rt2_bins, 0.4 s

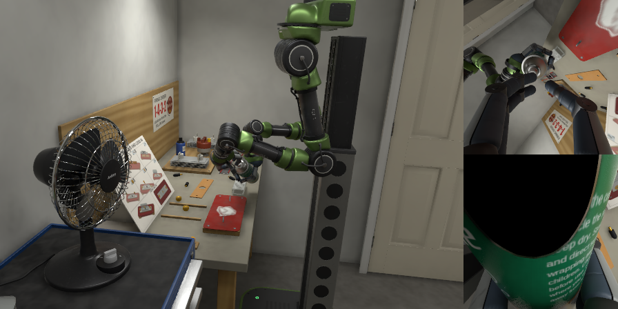R 262 -27 107, 43 31 -84, 86 -41 29, 2, tips 0 -8 140, 12 12 140, -12 11 141. L 290 98 225, -23 -83 -50, 78 16 -61, 13, tips 0 16 145, 12 -15 146, -12 -15 146. Base. Camera 139 1495 700, 10 -95 -30, -99 -12 4

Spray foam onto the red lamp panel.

0 128 128 128 128 128 128 255 128 128 128 128 128 128 128 128 128 128 128 128 128 128 128 227 128 128 128 128 128 128 128 128 128 128 128 128
